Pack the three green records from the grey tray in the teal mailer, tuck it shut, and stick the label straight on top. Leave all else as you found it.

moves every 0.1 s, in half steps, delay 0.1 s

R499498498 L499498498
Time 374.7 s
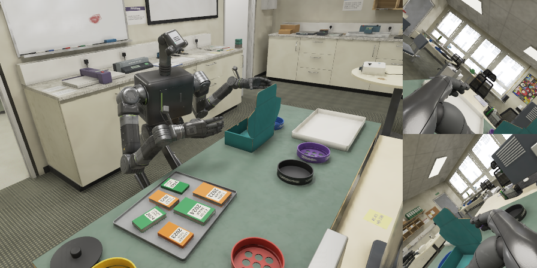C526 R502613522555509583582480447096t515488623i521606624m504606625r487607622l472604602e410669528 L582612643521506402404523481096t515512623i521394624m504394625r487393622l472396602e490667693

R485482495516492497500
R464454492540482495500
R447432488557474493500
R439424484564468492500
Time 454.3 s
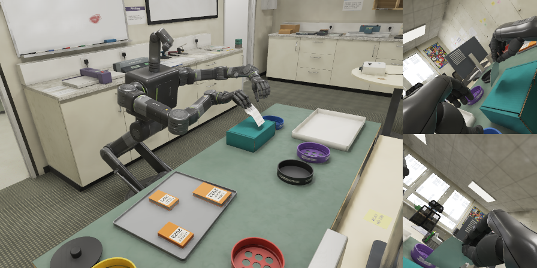C526 R553617571568550446540414469000t515541624i521551625m504552625r488544621l473549609e466622539 L575623608507585448490553584039t515480624i521426626m504427625r487426622l472425609e531611717

L498528415508528501500t500490500i500512500m500512500r500512500l500512500
L499530413508528501500t500490500i500506500m500505500r500505500l501505500e540514397
Re502494499 L500528418507526499500t500497500i500506500m500505500r500505500l501505500e532508399
L500516445504518499500t500496500
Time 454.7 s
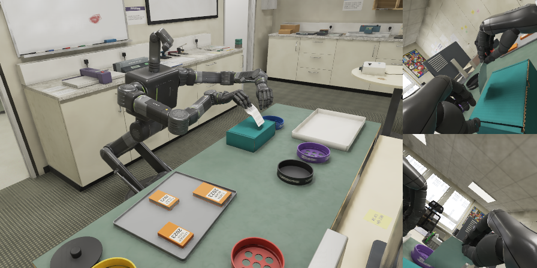C526 R553617572568550446539413469000t515541624i521551625m504552625r488544621l473549609e467621539 L575629591497588452507548588019t515470625i521436626m504436625r487436622l473434610e539615698

Lt500498499i500503499
Lt500498500i500501500
Lt500499500
hold
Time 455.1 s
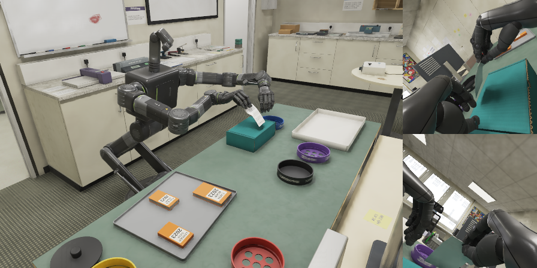C526 R553617572568550446539413469000t515541624i521551625m504552625r488544621l473549609e467621539 L575630589495588453510547588015t515468624i521439626m504438625r487438622l473436610e540615694

R497498497
L497498497
R496498495 L497498497
hold
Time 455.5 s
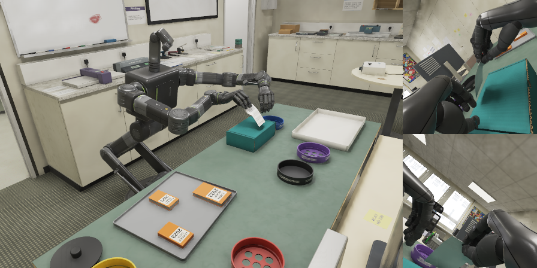C526 R553617572568550446539413469000t515541624i521551625m504552625r488544621l473549609e467621539 L575630588495588453510547588015t515468624i521439626m504438625r487438622l473436610e540615694

hold
L496498498
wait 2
R496516501502506499500
R494534502502510499500 L496496495503498500500t500499500i500501500r500501500l500501500
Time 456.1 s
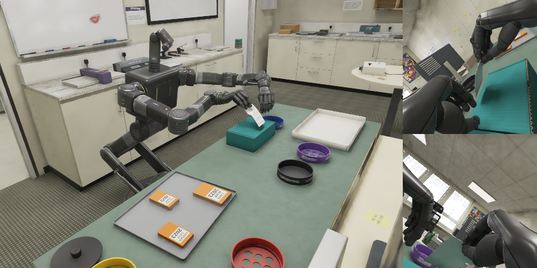C526 R553618571567550446539413469000t515541624i521551625m504552625r488544621l473549609e467621539 L575630588495588453510547588015t515468624i521439626m504438625r487438622l473436610e540615694

R491542505500510500500 L491498474514488504500m500501500
R487536506 L485500449525476510500r500501500l500501500
R485534507e498516507 L479500433533468514500t500499500m500502500
R482534507501500502500t503517493e498514504 L478500432536466514500t500498500i500501500m500502500r500501500l500501500
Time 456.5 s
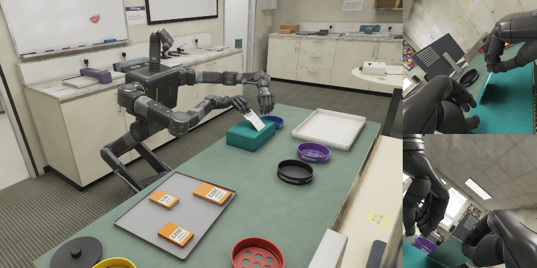C526 R551626572565550443537413467000t515541624i521551625m504552625r488544621l473549609e467626541 L573631580495594465495534594013t515467624i521440626m504439625r487439622l473437610e542609687

R484532509505500506500 L479500433535466513500t500496499i500503499
R485530510509500511500 L481502435535466513500t500498500i500502500m500501500r500502500l500502500
R485524510514500517500 L482502433532466512500t500497499i500503499m500501499
R487522509515500521500 L481502438530470511500t500500501i499500500m500501500e489454404
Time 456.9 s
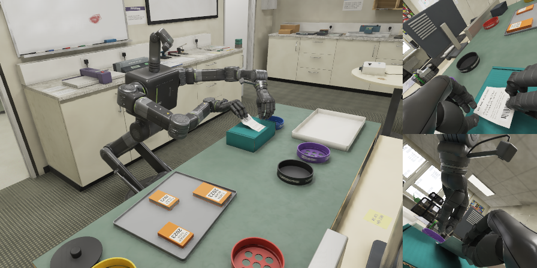C526 R548633574561557446543418462000t516541624i521551625m504552625r488544621l473549609e466629542 L569632568491599487471510595008t515464624i521442625m504441625r487441622l473439610e542599670

R491514505512500516500 L481514463521480509500i500499500
L482522492
L487532509
L488530510
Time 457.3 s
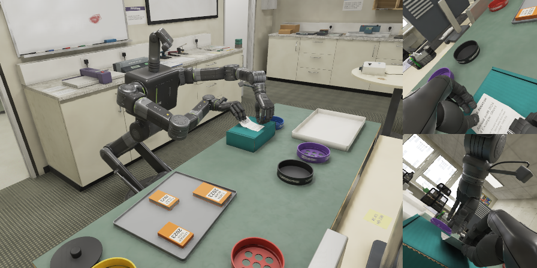C526 R547635575557564449549423458000t516541624i521551625m504552625r488545621l473549609e466630543 L566636564488599495462500593008t515464625i521442625m504442625r487441622l473439609e541596664

R497498500t502516493i498485493r501498498 L490530506
Rt502512495i498488495m500496498r500498499 L493526504
Rt500504499i499496499m500499500r500499500 L494518502t500500499
Rt499500500i500501500m500501500r499502501 Lm500498501
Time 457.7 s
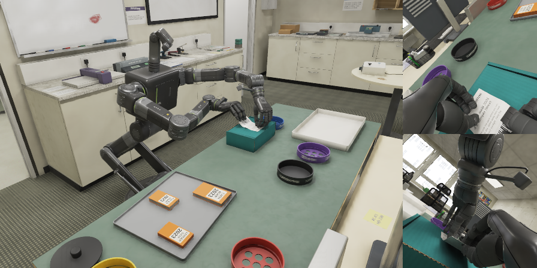C526 R547635575557564449549423458000t516540624i520551626m504552625r488544621l473549609e466630543 L565640565489599494463501593007t515464625i521441625m504443624r487441622l473439609e542598666

Rt500499500i501502500m500502500r500503501l500502500 L497512503503500500500
Rt500499500i501502500m500502500r500504501l500503500 L497512503m500497502
Rt500498500i500503500m500503500r500503500l500503500 Lr501500500
Ri500502500m500502500l500502500
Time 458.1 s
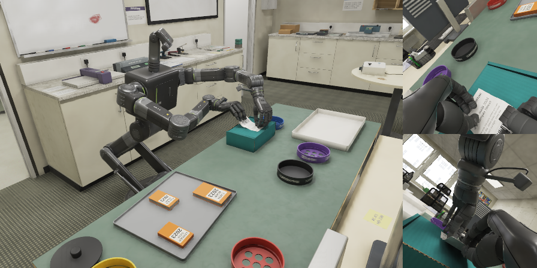C526 R547635575557564449549424458000t515539624i522553626m504555625r488548622l473552609e466630543 L565640565490599495463501593007t515464624i521441625m504443624r487441621l473439609e542598666

Rr500501500 Lm500496503
Rt500498500i500502500m500501500r500502500l500502500 Lr500499501
Rt500495500i500505500m500503500r500508500l500506500 Li499500500
Rt500494500l500509500 Lm500495504
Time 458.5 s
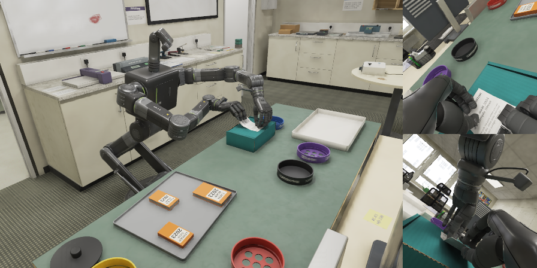C526 R547635575557564449549424458005t515536624i521556626m504557625r488551621l473554609e466630543 L565640565490599495462501593007t515464624i521441625m504443624r488442621l473439609e542598666

R497498500t500494500m500503501r500509500l500506500
Rt500495500i500503500m500503501r500507500l500506500 Lm499494504
Rt500495500i500503500m500504501r500506500l500505500 Li501500500r499499500
Rt500496500m500503500l500504500 Lm499493504
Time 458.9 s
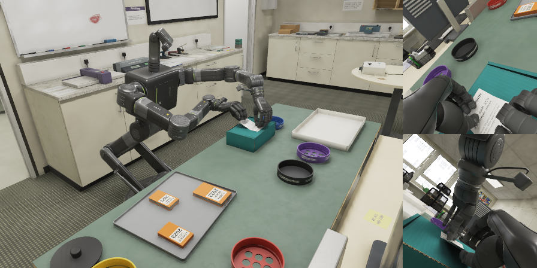C526 R547635575557564449549423458016t515530624i521561625m504561626r488561621l473563609e466630543 L565640565490599495462501593007t515464624i521441625m504444624r488441622l473439609e542598666

hold
R496496501t500502500
R487496509501500502500t500504500 Lm500492504
R476496518503500503500 Lr500501500
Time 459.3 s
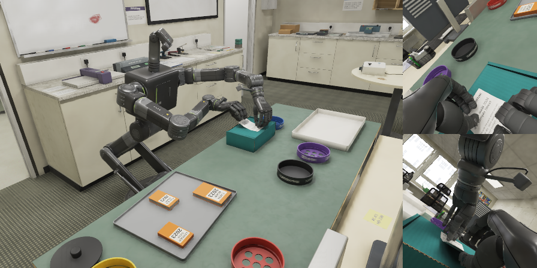C526 R547635576557564449549423458019t515528624i522562626m504562625r488563621l473565609e466630543 L565640565490599495462501593007t515464624i521441625m504443624r487441622l473439609e542598666

R468496525503500503500 Lm500492505
R467494523504500505500e505500506 Lm500491505
R469494516505494506500e499496496
R471492504507488508500i499499500l500499500
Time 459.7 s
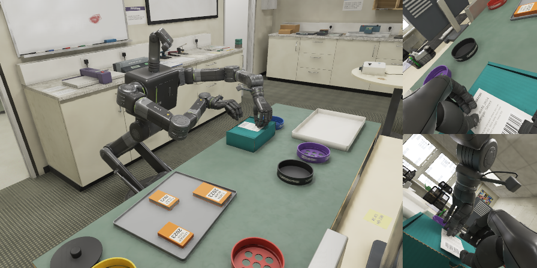C526 R540634581556568452552426457016t515531624i522562626m504562625r488563621l473565609e467631544 L565640565490599495462501593007t515464624i521441625m504443625r487441622l473439609e542598666

R477488480508472512500m500499500 L496514501m499490505
R485484461509456516500i500499500r500499500
R493482443510446518500t500501500
R499486438510442518500e401470388
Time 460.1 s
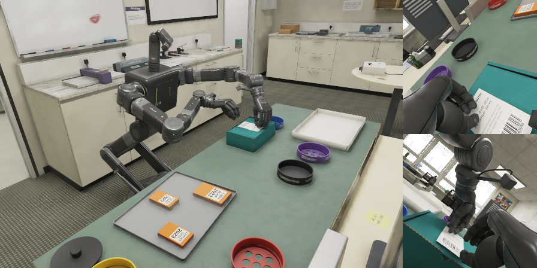C526 R537632575558576470569435468015t515531624i521561626m504561625r488562621l472564609e455629529 L565640565490599495462501593007t515464624i521441625m504443625r487441622l473439609e542598666

R508496433507440518500e393460394 Lm499489505
R514504427504438517500
R519510421502438517500
R521510424502440517500 Lm500488505
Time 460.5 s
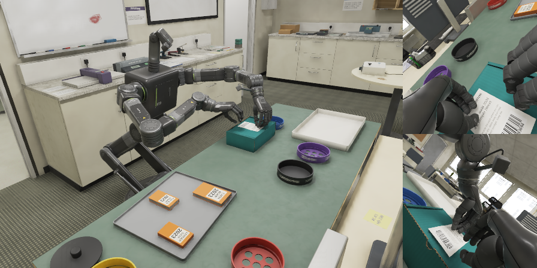C526 R540634563555584496584445499014t516532624i521561626m504561625r488562621l472564609e436621511 L565640565490599495462501593007t515464624i521441625m504443625r487441622l473439609e542598666

R519506436502452511500e450424464
R516502452502464506500e475426480
R511502461502472506500e489434491 Lm500487505
R513504463501474507500e500450497
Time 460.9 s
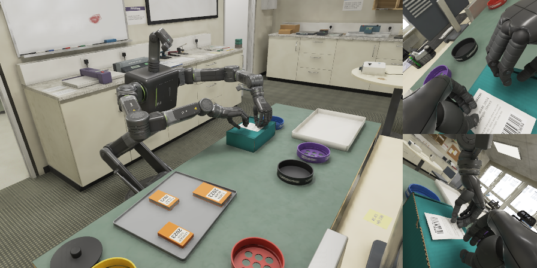C526 R542635553547587511584451522014t516532624i521561626m504561625r488562621l472564609e429607506 L565640565490599495462501593007t515464624i521441625m504443625r487441622l473439609e542598666

R511500467501480504500
R507500481501488502500 Lm499487505
hold
Lm499486505
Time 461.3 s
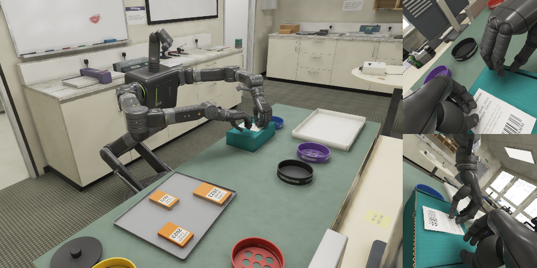C526 R544636548544588516583453530014t516532624i521561626m504561625r488562621l472564609e429603506 L565640565490599495462501593007t515464624i521441625m504443625r487441622l473439609e542598666

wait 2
Lm500486506
hold
R501500504
Lm500485506
R500500503
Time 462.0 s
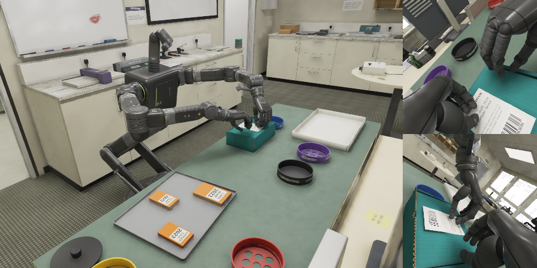C526 R544636549544588516583453530014t516532624i521561626m504561625r488562621l472564609e429603506 L565640565490599495462501593008t515464624i521441625m504442625r487441622l473439609e542598666

Lm499485506
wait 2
R500508503
R501522504
R501528504 L490512503501494502500m499484507
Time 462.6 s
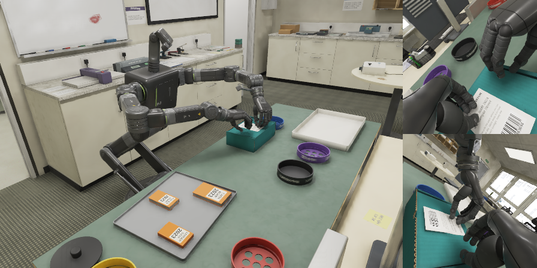C526 R544637549544588516583453530014t516532624i521561626m504561625r488562621l472564609e430604507 L565640565490599495462501593008t515464624i521441625m504442625r487441622l473439609e542598666

R501524502 L480508507501486502500
R500516500 L463506519500480503500m500485506e502486527
Rt499497501 L450510527501478504500e502484536
Rt499495502 L445514537503478503500m501495502e501488541
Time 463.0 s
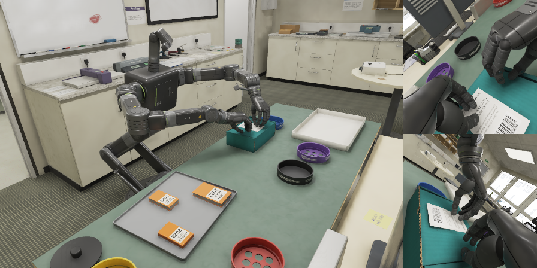C526 R544640549545588516583452530010t516537623i521561626m504561625r488562621l472564609e430606507 L561639567491599493453502588014t515464624i521441625m503430630r487441622l473439609e542595671

R501512502t498493502 L442518542504478505500m501499501e500490540
R501512502498500501500t498492503 L440518544504478505500m501503500
Rt497491503 L440518547504478505500m500507499
Rt497490503 L449510536505484506500m500513499
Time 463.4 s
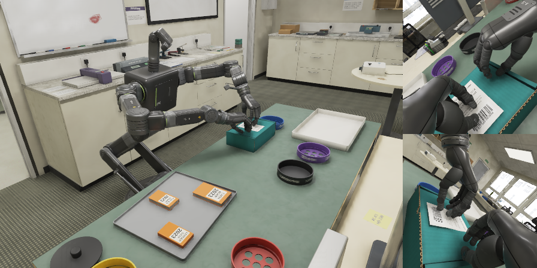C526 R544640549545588516583452530009t516537623i521561626m504561625r488562621l472564609e430605507 L550639574493599491440503580020t515464624i521441625m504418631r487442622l473439609e542592679

Rt497489502 L467496520505492506500m500517498
Rt497488502 L500486487m500514498
Rt497487502 L530484455m501513495
Rt497487502 L547490435m500508496
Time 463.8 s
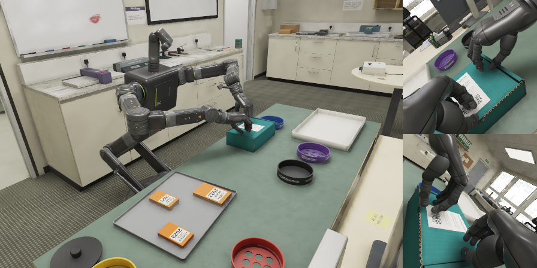C526 R544639550545588516583452530010t516536624i521561626m504561625r488562621l472564609e430605507 L546638577492599492436501577012t515464624i521441625m504434630r487442622l473439609e542592679

Rt497487502 L552494432m500504497e497498429
Rt496486502 L552494432m500500499e493496427
L555496432
Rt496485503 L536508450
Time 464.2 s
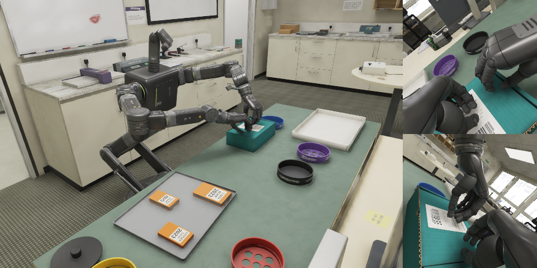C526 R544639550545588516583452530011t516535623i521561626m504561625r488562621l472564609e430605507 L557637562491599493436500577008t515464624i521441625m504442625r487442622l473439609e540592662

L512526477
Rt496485503 L484526506
Rt496484503 L465514527
L456506538
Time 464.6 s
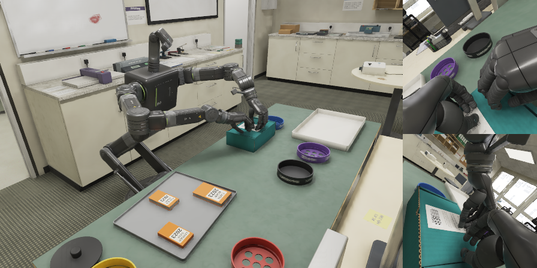C526 R544639550545588516583452530012t516535624i521561626m504561625r488562621l472564609e430605507 L558640558491599492436500577008t515464624i521441625m504442625r487442622l473439609e540594661

Rt496483502 L452506539
Rt496483502 L452506539e504492539
Rt496482502 L449506539
L450506540
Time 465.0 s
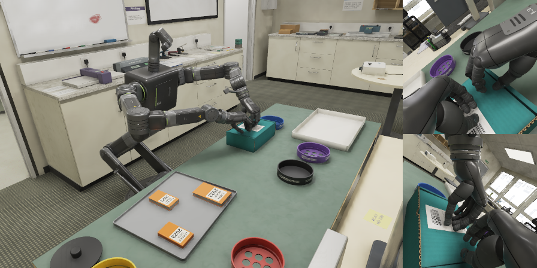C526 R545639550545588516583452530012t515534624i521561626m504561625r488562621l472564609e430605507 L549640565492599492436501577008t515464624i521441625m504442625r487442622l473439609e541592669

L452504539m500499501
R497500497t496481502 L462486535
R495478494t496480502i500501500m500501500r500501500l500501500 L479460531500502500500t500502500i500498500m499497501r500498500l500498500
R478454484500504500500t496477501i500505500m500504500r500505500l500504500e475472490 L508444540493508495500t500505500i500495500m500495500r500495500l500495500
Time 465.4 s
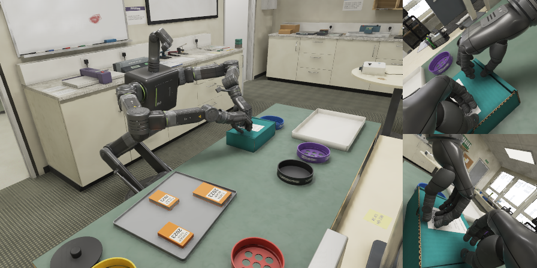C526 R545638550544588516583453530016t514530625i521561626m504561625r488562621l472564609e430605507 L541639572491599492436501577008t515464624i521441625m504441626r487442622l473439609e542591675

R457436474500510494500t498487500i500502500m500501500r500502500l500501500 L534446558482516489500t500502500i500499500m500498500r500498500l500498500e493492587
R434430470501520492500t501498499i500506500m500506500r500506500l500506500 L554456572474522482500t500506501i500494500m500495500r500494500l500494500
R420434471501526489500t503511499i500503500m500503500r500502500l500502500 L565460579472526479500t500502500i500499500m500499500r500498500l500499500
R414440471502530487500t503508499i500507500m500508500r500507500l500508500 L569466580472528479500t500507500i500493500m500494500r500493500l500493500
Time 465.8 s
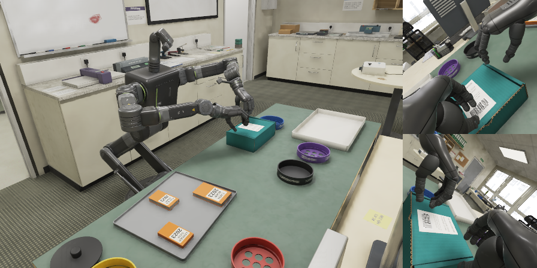C526 R535627544549586512583450522037t512514625i521566626m504566625r488566621l472568609e417600503 L549629583499598480446516582018t515469624i521437625m504437626r487436622l473434610e540592695

R414444468504532486500t502500499i500511500m500511500r500511500l500511500 L572468578472528479500t500503500i500496500m500497500r500497500l500498500
R437458475505524490500t501490500i500515500m500515500r500513501l500514500 L570470575472528479500t500506500i500495500m500495500r500495500l500495500
R467478489502512496500t501489500i500513500m500513500r500513500l501509500 L571468576470528478500t500505500i500495500m500495500r500495500l500496500
L570468575470526478500t500505500m500495500l500495500
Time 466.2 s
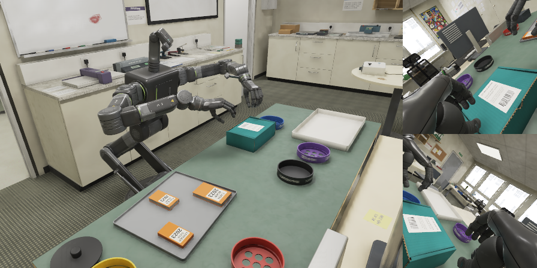C526 R521617539557582504582442506050t515515625i521579626m504579626r488579622l472581609e403602501 L564623597506592461466539586028t515474624i521431625m504432626r487431622l473430610e533599714

R501500502l500504500 L572470575472526479500t500509500i500491500m500491500r500491500l500491500
L557474560477522483500t500513500i500487500m500487500r500488500l500487500
Rt500499500 L527484532t500512500r500488500
L504494507496504495500l500493499
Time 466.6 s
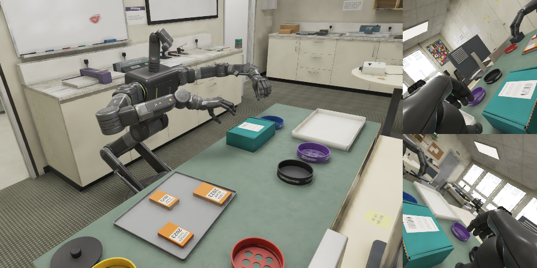C526 R521617539557582504582443506060t515510624i521584626m504584625r488585621l472586609e403601501 L577617610510582444485557581051t515486624i521420625m504420626r487420622l472417610e530605721

hold
L496498498
hold
hold
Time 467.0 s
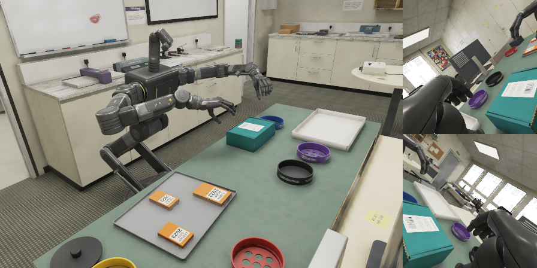C526 R521617539557582504582443506060t515509625i521584626m504584625r488585621l472587609e403601501 L577617610510582444486557581060t515491624i521416625m504416626r487415622l472413609e530605721

hold
hold
hold
hold
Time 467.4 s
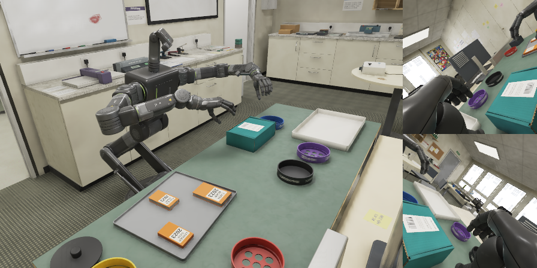C526 R521617539557582504582443506060t515509625i521584626m504584625r488585621l472587609e403601501 L577617610510582444486557581060t515491624i521416625m504416626r487415622l472413609e530605721

hold
hold
hold
hold
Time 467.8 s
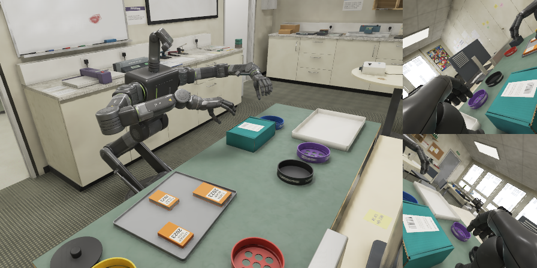C526 R521617539557582504582443506060t515509625i521584626m504584625r488585621l472587609e403601501 L577617610510582444486557581060t515491624i521416625m504416626r487415622l472413609e530605721

done
